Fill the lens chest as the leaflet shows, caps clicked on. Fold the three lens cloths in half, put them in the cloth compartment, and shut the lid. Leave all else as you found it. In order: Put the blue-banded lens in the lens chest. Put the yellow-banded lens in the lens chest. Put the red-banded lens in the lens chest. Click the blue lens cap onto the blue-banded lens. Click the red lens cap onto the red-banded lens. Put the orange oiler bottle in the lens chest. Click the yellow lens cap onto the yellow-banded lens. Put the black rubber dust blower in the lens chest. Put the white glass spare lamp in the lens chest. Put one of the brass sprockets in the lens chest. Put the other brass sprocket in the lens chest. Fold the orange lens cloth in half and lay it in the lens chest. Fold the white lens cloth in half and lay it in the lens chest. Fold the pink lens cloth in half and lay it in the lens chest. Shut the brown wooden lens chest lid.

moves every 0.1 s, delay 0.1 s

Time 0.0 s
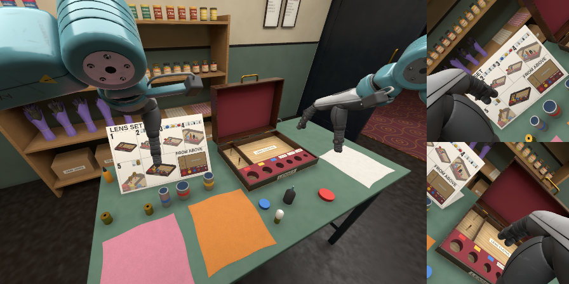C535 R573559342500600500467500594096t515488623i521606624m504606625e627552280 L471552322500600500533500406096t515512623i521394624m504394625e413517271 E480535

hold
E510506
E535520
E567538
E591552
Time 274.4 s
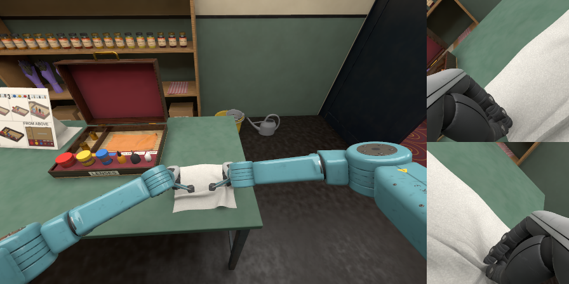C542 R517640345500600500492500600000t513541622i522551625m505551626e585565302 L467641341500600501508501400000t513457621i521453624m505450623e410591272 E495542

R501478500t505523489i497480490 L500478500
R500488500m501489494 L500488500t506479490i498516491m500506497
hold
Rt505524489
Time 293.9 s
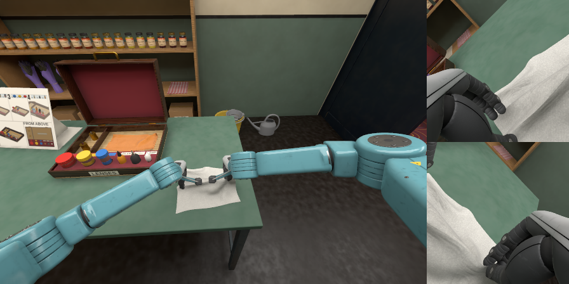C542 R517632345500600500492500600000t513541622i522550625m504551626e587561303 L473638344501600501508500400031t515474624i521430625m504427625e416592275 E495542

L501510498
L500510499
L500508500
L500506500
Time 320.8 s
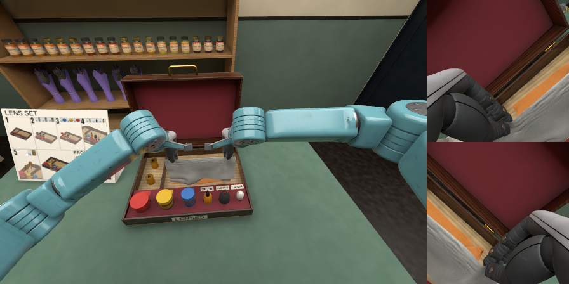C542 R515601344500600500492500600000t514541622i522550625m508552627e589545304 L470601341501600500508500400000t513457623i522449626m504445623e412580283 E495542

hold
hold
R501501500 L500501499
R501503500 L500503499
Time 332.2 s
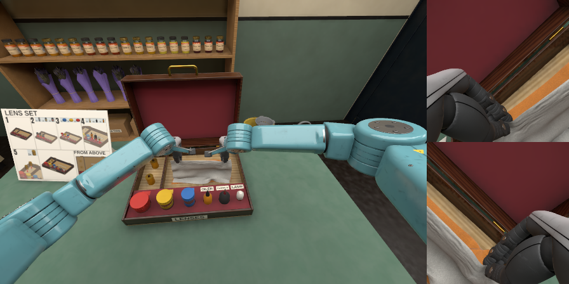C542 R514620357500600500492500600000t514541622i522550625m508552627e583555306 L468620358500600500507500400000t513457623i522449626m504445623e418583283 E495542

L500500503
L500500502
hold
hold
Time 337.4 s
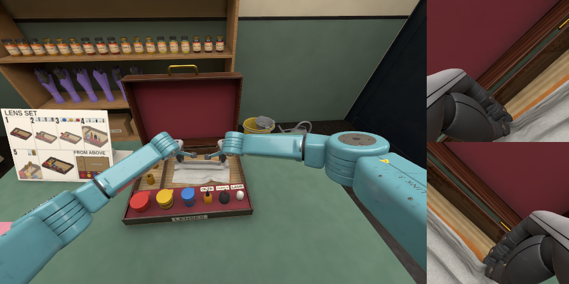C542 R513635370499600504492496600000t514541622i522550625m508552627e574563306 L467634370500600506508506400000t513457623i522449626m504445623e425584284 E495542

R499509506502500500500 L499510506503500501500
R500507504502500500500 L499508505
R500505503 L500506503502500500500
R500503503501500500500 L500504502
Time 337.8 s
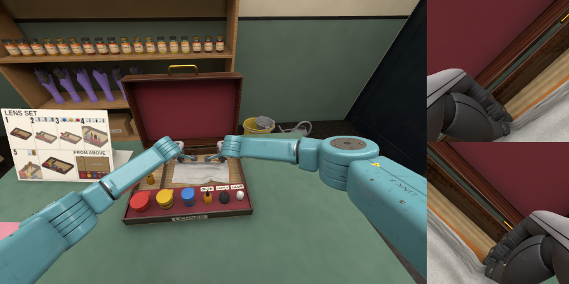C542 R513638373499600506492494600000t514541622i522550625m508552627e571565305 L467638373499600509508509401000t513457623i522449626m504445623e427585284 E495542

R500502501
R500501500
hold
hold
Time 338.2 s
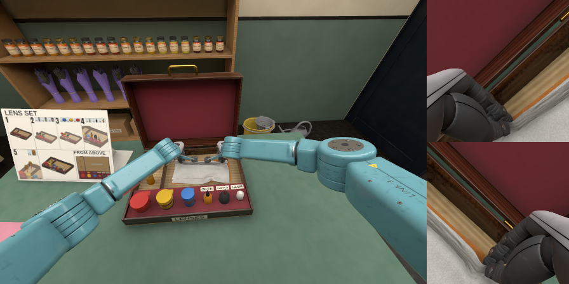C542 R513639373499600507492493599000t514541622i522550625m508552627e571566305 L467639374499599511508511401000t513457623i522449626m504445623e428586284 E495542

R500502502 L499502502
R500504504 L499504504
R500505505 L500505504
R500504504 L500505504
hold
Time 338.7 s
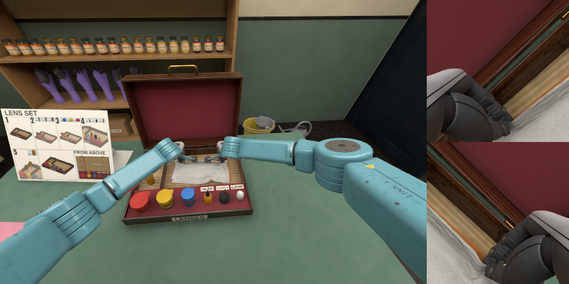C542 R513641375499600507492493599000t514541622i522550625m508552627e569567305 L467641375499599511508511401000t513457623i522449626m504445623e429585285 E495542

R500501501
hold
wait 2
Rt504522490i497482492m497488494 Lt505475488i496522489m500504498
Rt503512495i498492496m496495495 Lt504487494i498511495m500499500
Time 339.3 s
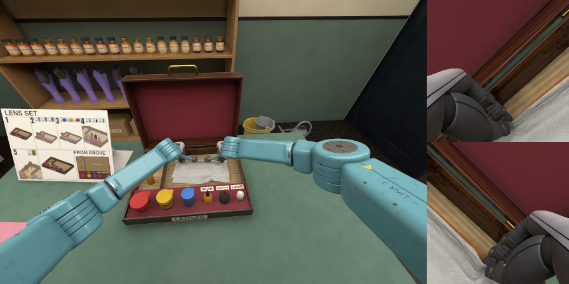C542 R513641375499600507492493599000t514541622i522550625m508552627e568567305 L467641375499599511508511401000t513457623i522449626m504445623e430585285 E495542

Rt501497500i499509501m496507499 Lt502504500i499495499m500494502
Rt501489502i500514501m498512500 Lt502513501i499488500m500492502
Rt502487502i499516500m499512499 Lt503515502i499484501m500493502
Rt501490502i500508499m499508500 Li499490500m500496501
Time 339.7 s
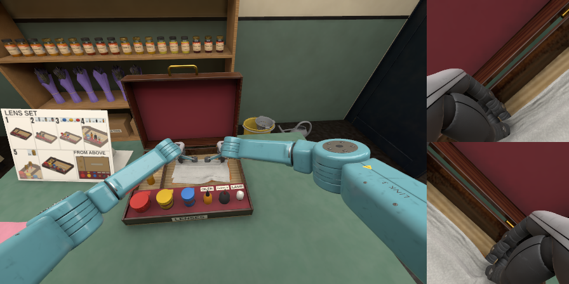C542 R513641375499600507492493599003t514538623i521557626m505557626e568567305 L467641375499599511508511401004t514461623i522444625m504439624e430585285 E495542

R500500500t500496501m499503500 L500500500t500504500i499498499m500499500
Ri500499500 Li500502499
Rt500501500i500499500m500499500 Lt499499500
hold
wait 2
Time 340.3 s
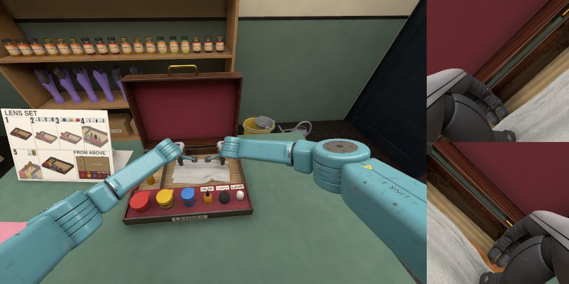C542 R513641375499600507492493599019t515530625i521564625m504564625e568567305 L467641375499599511508511401019t515470624i521436625m504436625e430585285 E495542

R500500501 L500499501
R500499502
R500498503 L500497502
R499497504 L500495503
R499495505500501499500 L500492503499501500500
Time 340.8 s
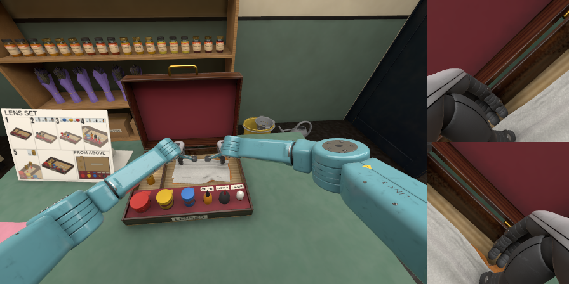C542 R513641376499600507492493599019t515530625i521564625m504564625e568567305 L467640376499599511508511401019t515470624i521436625m504436625e430585285 E495542

R499493505499501499500 L501491501498501500500
R500491504498500500500 L500489500498500499500
R500489502498500500500 L500488499498500499500
R500488499498500500500 L500489496497500500500
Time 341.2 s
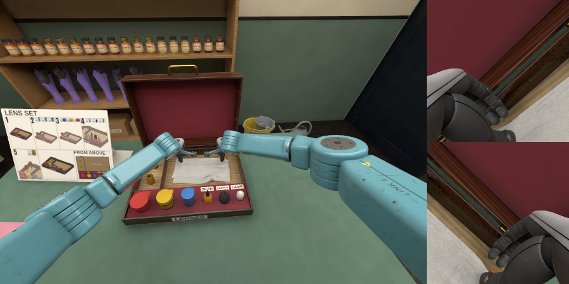C542 R513637378500600505493495600019t515530625i521564625m504564625e567564306 L467636376500600508507508401019t515470624i521436625m504436625e429583287 E495542

R500488497497500500500 L501490494496500500500
R501489497 L501491494496500500500
R500490497498500500500 L500491495497500500500
R500493496498500500500 L500493495497500500500
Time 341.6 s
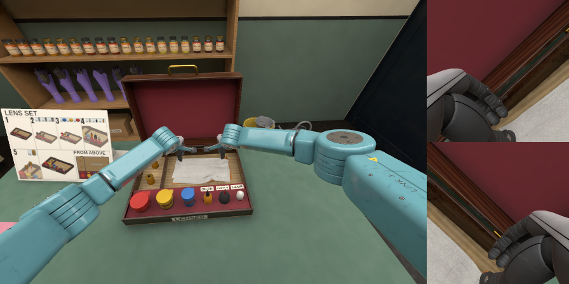C542 R513633377500600502493498600019t515530625i521564625m504564625e568562307 L467632374500600503507503400019t515470624i521436625m504436625e428582287 E495542

R500494497 L500494496
R501496498499500500500 L500496498498500500500
R501497499 L500498499
hold
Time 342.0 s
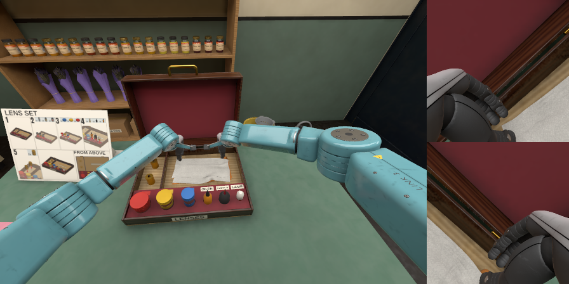C542 R513630376500600500493500600019t515530625i521564625m504564625e569560307 L467630372500600500507500400019t515470624i521436625m504436625e427581287 E495542

hold
hold
R500498499t500494500i500505500m500506500 L500498498t500506500i500494500m500494500
R501496497t500489500i500511500m500512500 L500495496t500512500i500488500m500489500
R502491494t500487500i500512500m500513500 L499491493t500513500i500488500m500488500
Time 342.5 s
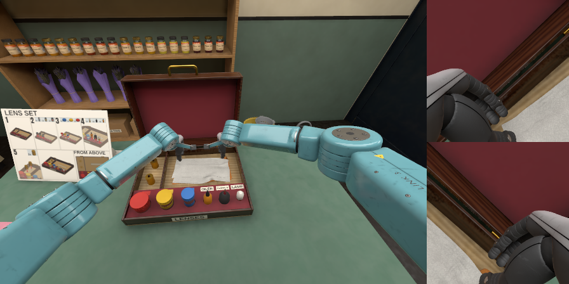C542 R513630375500600500493500600025t515527625i521567625m504567625e570560307 L467629372500600500507500400025t515473624i521433625m504433625e427581287 E495542

R503486491 L499487490
R504481487t500496500 L499482486e486497497
R505478483 L499478483e484496497
R506478478 L499477478500499500500e483498495
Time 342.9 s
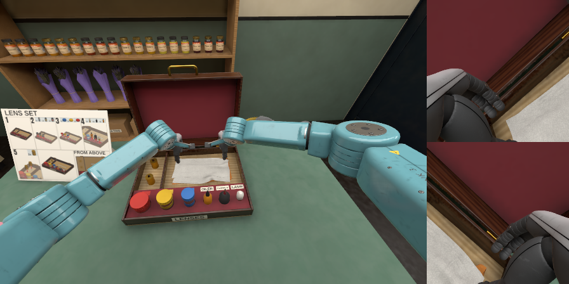C542 R514623371500600500493500600046t515517625i521577625m504578625e575557307 L467623367500600500507500400046t515484624i521423625m504423625e423581286 E495542

R506479474 L501480473
R505483471 L502483469
R504486469499499499500 L502486468
R504489468 L502489468
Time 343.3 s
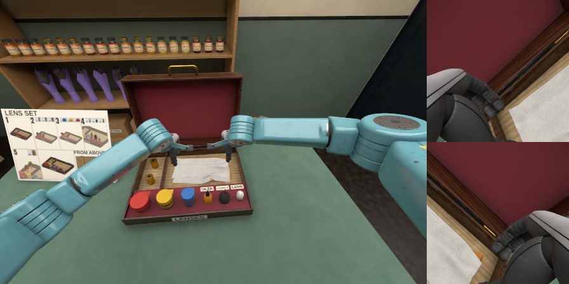C542 R516615360500600501493499600046t515516625i521577625m504578625e584552306 L467615355500600501508501400046t515484624i521423625m504423625e416581283 E495542

R503491470 L503491470
R503493475 L503494475
R502495481 L502495481
R501497487 L501497487
